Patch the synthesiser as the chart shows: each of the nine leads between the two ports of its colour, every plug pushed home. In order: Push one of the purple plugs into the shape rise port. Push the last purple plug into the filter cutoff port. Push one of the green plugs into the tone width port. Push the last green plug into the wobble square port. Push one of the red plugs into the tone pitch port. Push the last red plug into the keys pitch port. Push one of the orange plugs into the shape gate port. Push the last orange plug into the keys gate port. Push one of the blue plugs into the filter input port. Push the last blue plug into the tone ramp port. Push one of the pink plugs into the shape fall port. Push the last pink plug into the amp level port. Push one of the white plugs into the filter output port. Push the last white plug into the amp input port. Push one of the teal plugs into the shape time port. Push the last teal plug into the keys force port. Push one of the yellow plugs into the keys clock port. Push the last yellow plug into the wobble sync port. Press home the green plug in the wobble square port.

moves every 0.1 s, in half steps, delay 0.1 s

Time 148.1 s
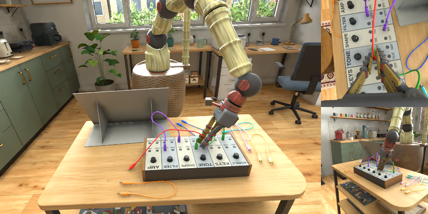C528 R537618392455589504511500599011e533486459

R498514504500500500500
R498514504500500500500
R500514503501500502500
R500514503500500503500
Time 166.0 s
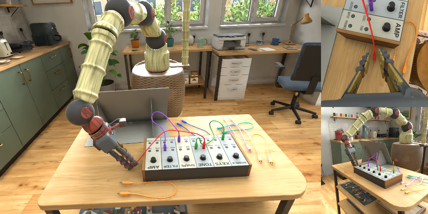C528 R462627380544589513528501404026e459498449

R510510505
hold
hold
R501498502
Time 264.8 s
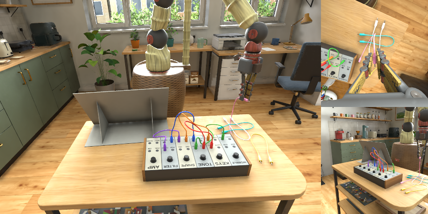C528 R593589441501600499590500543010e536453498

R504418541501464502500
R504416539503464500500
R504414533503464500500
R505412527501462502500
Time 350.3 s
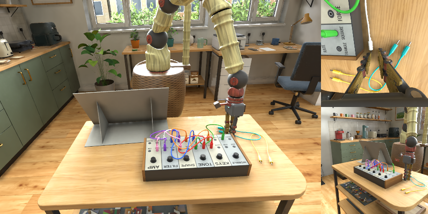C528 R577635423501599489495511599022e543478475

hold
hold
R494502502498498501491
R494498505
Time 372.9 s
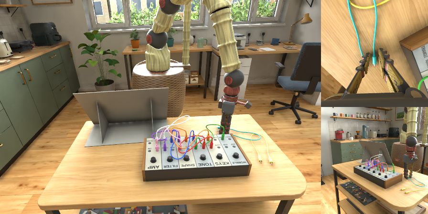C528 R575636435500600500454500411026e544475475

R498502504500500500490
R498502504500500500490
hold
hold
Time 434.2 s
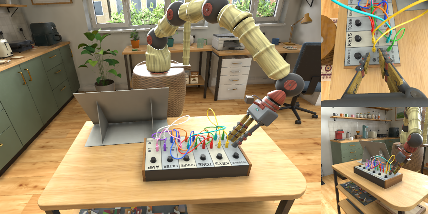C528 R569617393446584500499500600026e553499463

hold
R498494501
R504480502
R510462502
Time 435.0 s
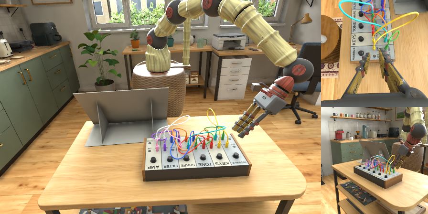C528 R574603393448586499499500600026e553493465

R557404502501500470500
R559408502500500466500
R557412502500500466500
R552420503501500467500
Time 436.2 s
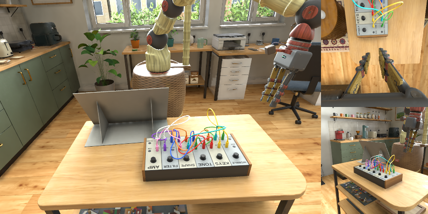C528 R594573393482598500498500600026e545472474

R464548525499500527500
R452562533498500535500
R446574538499500540500
R440576538499500543500
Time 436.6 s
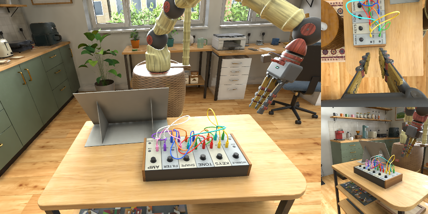C528 R587584398463593499498500600026e549476474

R439576533498500538500
R441572526499500530500
R445566518500500518500
R449560511499500511500
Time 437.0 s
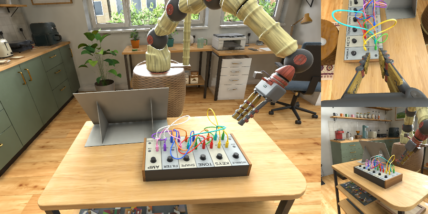C528 R575601404442581499499500600026e555486472

R460548508
R470534505
R484514500
R493502501500500500500
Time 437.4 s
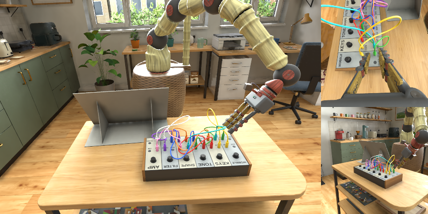C528 R567610405439579499499500600026e555491470

hold
R500496503
hold
hold
R491504502
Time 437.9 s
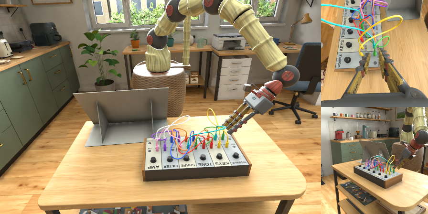C528 R567611405439579499499500600026e555491470

R484512503
R480518504
R479518502
R480518504
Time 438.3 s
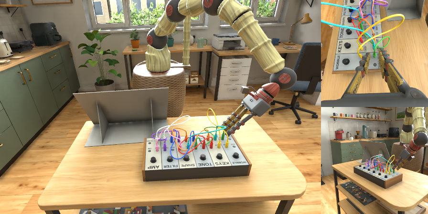C528 R565613405439579499499500600026e554492469

R483516504
R488508502
hold
hold
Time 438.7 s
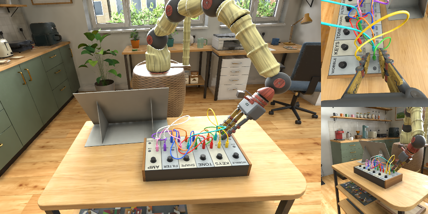C528 R562617405439579499499500600026e553493468

hold
hold
hold
R500494503
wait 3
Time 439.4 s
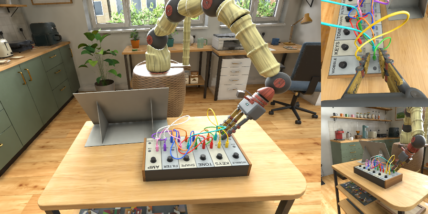C528 R562617405439579499499500600026e553493468

R497496503500500500480
hold
hold
hold
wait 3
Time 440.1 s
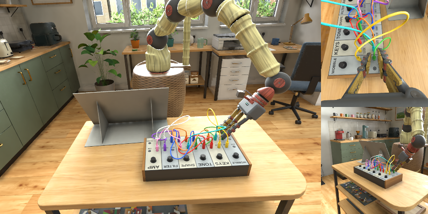C528 R562617405439579499499500600016e553493468

hold
hold
hold
R498496501500500500504
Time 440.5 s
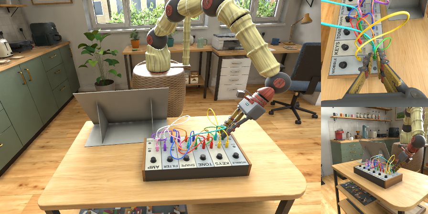C528 R562617405439579499499500600011e553493468

hold
hold
hold
hold
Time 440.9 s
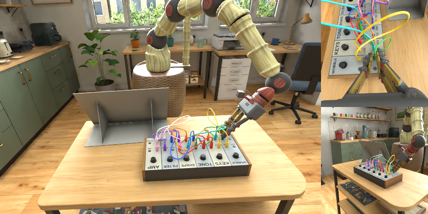C528 R562617405439579499499500600011e553493468

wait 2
R497500503500500500490
R497506503
R497510503
R497514503
hold
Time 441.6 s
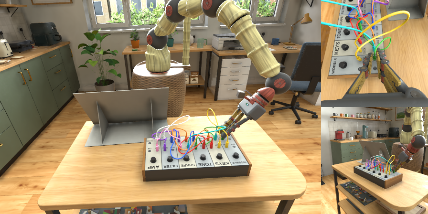C528 R562617405438579499499500600011e554494468

hold
hold
hold
hold
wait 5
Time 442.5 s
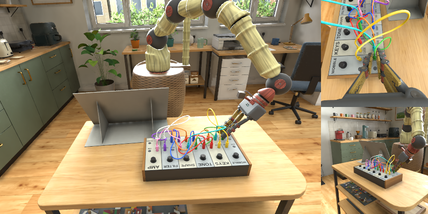C528 R562617405438578499499500600011e554495467

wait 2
R495504504500500497517
R494500505
R495498507
R495498507499500498500
hold
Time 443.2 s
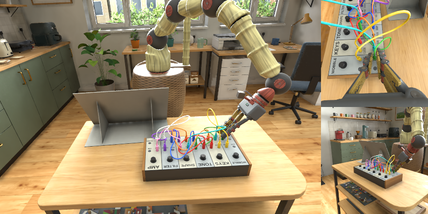C528 R562617405439579499499500600011e554494468

hold
hold
R500494500
R513484500
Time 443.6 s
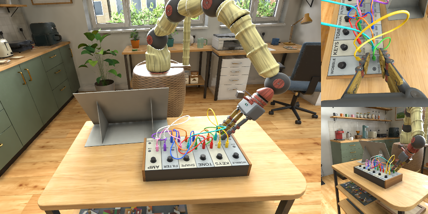C528 R562618406439579499499500600028e553493468

R528472502
R547454503500500497500
R559438502499500493500
R567418499500500482500
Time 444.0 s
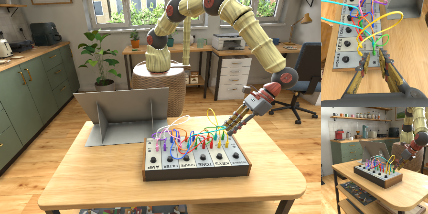C528 R569611405440580499499500600028e555492469

R561408498501500473500
R557402496500500466500
R556402495500500463500
R556404495502500462500
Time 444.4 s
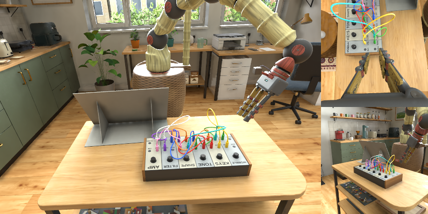C528 R583593405457590499498501600028e552480475

R551410496502502465500
R539430496501502473500
R527452498502500480500
R513476500
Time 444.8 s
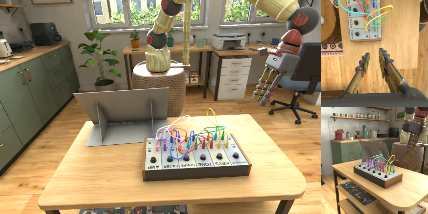C528 R593576404477597499499501600028e546469479

hold
hold
hold
hold
hold
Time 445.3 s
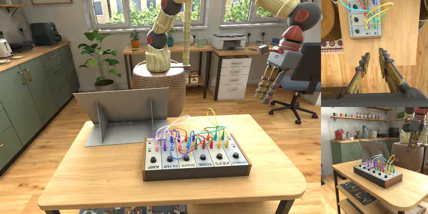C528 R594575403480598500498500600028e545467479

hold
R495496504
hold
R497496503
hold
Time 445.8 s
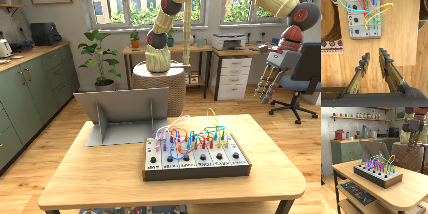C528 R594575404480598500499500600028e544467479

hold
hold
hold
hold
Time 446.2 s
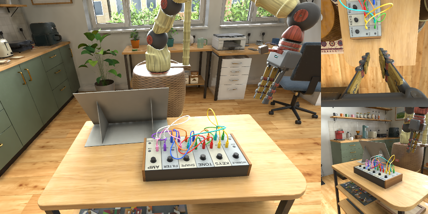C528 R594575403480598500499500600028e545467479

hold
hold
hold
hold
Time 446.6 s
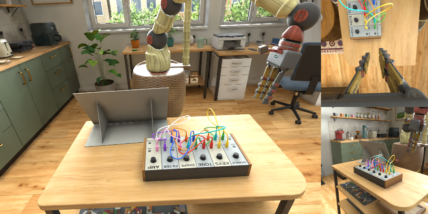C528 R594575403480598500499500600028e545467479

done
